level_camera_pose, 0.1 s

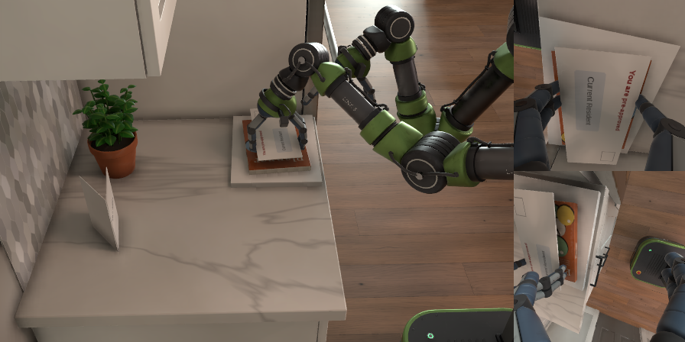R 192 800 1207, -25 96 -9, 92 26 30, 126, tips 0 -92 134, 12 92 135, -12 92 135. L 39 850 1119, 1 100 0, -100 1 -10, 99, tips 0 59 146, 12 -58 147, -12 -58 147. Camera 913, -1 64 77, 100 1 0
R548700552475596491592526530126t500500500i500500500m500500500 L510712530501600500400501490099t500500500i500500500m500500500

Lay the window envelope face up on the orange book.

L510714529501600498400501491085t500494501i500504500m500507501
